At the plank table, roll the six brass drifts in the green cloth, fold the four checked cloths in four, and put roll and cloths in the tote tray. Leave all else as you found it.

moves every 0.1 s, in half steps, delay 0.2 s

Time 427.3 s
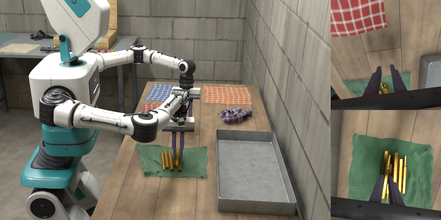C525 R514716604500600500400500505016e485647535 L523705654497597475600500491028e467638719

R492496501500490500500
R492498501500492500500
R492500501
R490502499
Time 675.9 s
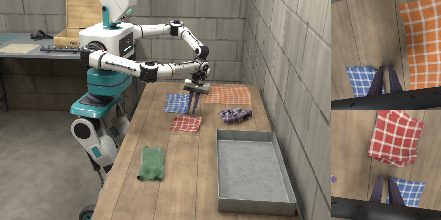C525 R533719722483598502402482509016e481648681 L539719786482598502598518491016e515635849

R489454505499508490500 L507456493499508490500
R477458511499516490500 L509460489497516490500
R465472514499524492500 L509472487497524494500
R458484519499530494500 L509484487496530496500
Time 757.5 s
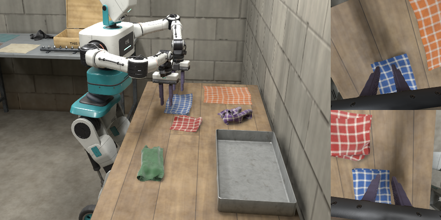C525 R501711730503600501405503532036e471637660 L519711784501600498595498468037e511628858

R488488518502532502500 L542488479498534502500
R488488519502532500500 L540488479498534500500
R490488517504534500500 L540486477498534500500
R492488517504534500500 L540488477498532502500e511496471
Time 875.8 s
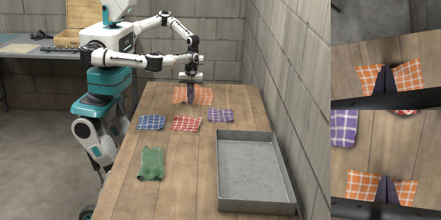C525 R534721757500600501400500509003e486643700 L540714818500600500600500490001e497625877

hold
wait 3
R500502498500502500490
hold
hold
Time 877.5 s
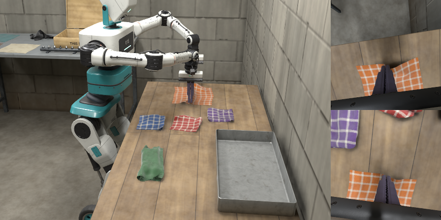C525 R534717757500600500400500510002e486641699 L540712818500600500600500490001e497625877

R495448495 L496466496
R491446493 L491462495
R489446491 L489456493
R485446490e496466484 L485452492
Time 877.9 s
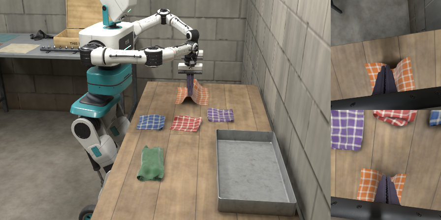C525 R534707756501600500400501510002e486636697 L539705818500600500600500490001e496622877

R482448488e494466481 L483450490
R482450486e494472481 L482452488
R480454486500500502500e494476483 L478454486
R474458483 L474458483
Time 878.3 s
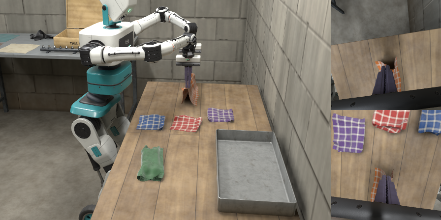C525 R530694753501600500400501510002e485629693 L536694815500600500600500491001e494619878

R465466480 L465466480
R459476475 L461476474
R454488471 L455486473
R454494471 L452494471e501482492
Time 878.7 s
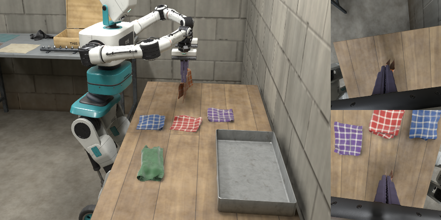C525 R523685749501600500400501510002e483624687 L529685811501600500600499491001e493616878

R452496471 L452496471500500502500
R452496469 L452496471
R454496471 L454496471
R454496471 L454496471
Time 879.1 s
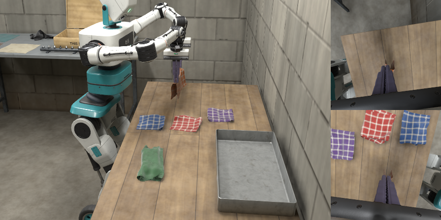C525 R514684744501600500400500510002e479623677 L520684806500600500600500491001e494613876

R452496471 L452496471
R452496471e476490463 L452498471
R452496469 L452496471
R454496471 L454496471
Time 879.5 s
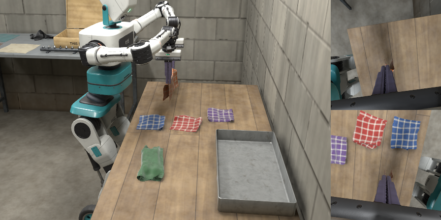C525 R502683737500600500400500510002e475623668 L508683799500600500600500491001e496610873

R459496475 L457496473
R463498478 L463496478
R467498480 L470498481e504480479
R474498483 L476498485
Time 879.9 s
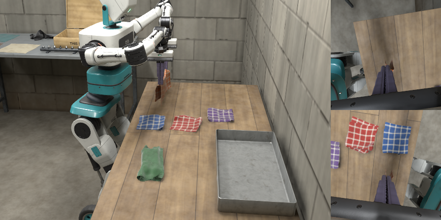C525 R493682731500600500400500510002e469622660 L498682793500600500600500491001e498606868

R481498488 L479500488
R489498493 L487500493
hold
hold
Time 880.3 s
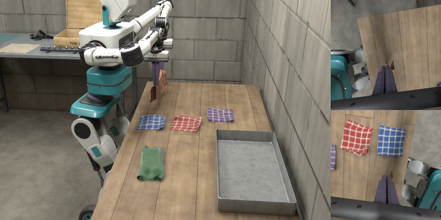C525 R488681728500600500400500510002e466622656 L493681790500600500600500491001e499603864

hold
hold
hold
hold
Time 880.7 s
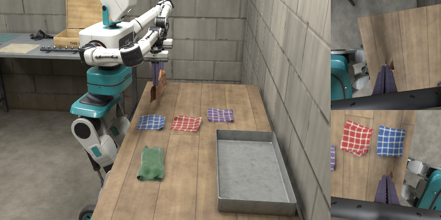C525 R487681727500600500400500510002e465622656 L493681789500600500600500491001e499603864

hold
hold
hold
hold
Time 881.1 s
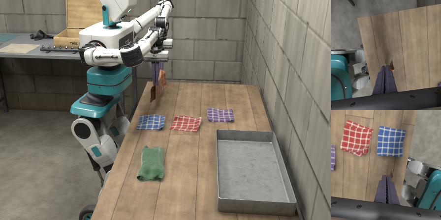C525 R487681727500600500400500510002e465622656 L493681789500600500600500491001e499603864

hold
hold
hold
hold
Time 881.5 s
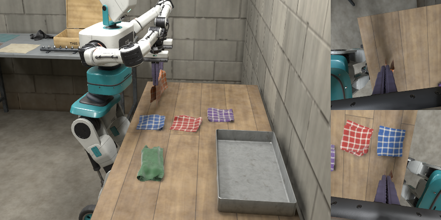C525 R487681727500600500400500510002e465622656 L493681789500600500600500491001e499603864

hold
hold
hold
hold
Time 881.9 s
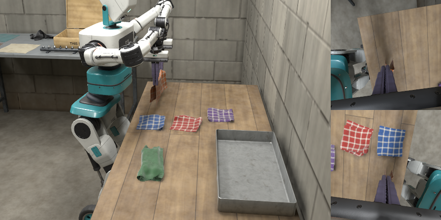C525 R487681727500600500400500510002e465622656 L493681789500600500600500491001e499603864

R498510500501500510500 L498510500501500510500
R494520501503500522500 L494520501503500522500
R496528500503500528500 L496528500503500528500
R498532500501500530500 L498530500503500530500
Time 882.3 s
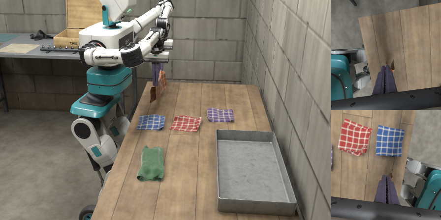C525 R487683727495600501401495510002e466623656 L493683789495600500599505491001e500604863

R502532500501500526500 L502532502503500528500
R510530499503500522500 L510532501501500522500
R518526498502500516500 L518526498500500516500
R524524497501500512500 L524522497501500512500
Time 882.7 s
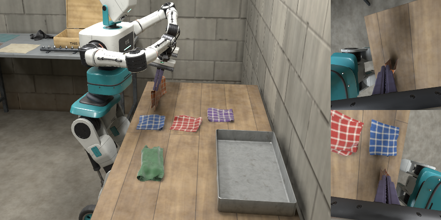C525 R487689727474597503404474509002e469629659 L493690790473596503596527491001e504610862

R530520499501500508500 L530518497501500508500e512508484
R532516496500500504500 L532516498500500504500
R534514496498500504500 L532514498500500504500
R534516496498500504500 L532516498500500504500
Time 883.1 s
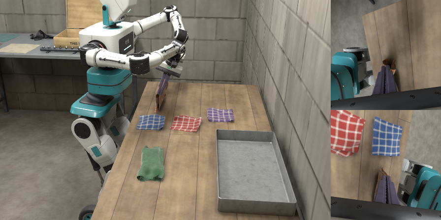C525 R493694727465594504407465509002e473633663 L499694789465594503593535491001e507615859

R532518498500500502500 L534518496
R530520497 L532520496500500502500
R528522497500500502500 L528522497
R528526499e512506521 L528526499
